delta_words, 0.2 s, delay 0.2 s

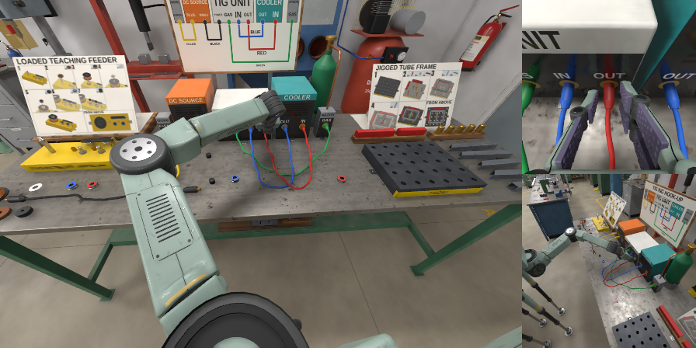R 17 420 708, -5 71 70, 100 0 7, 30. Base. Camera 502, 0 70 72, 100 0 0

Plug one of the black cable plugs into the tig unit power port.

R left 1 up 22 near 15 cw 1
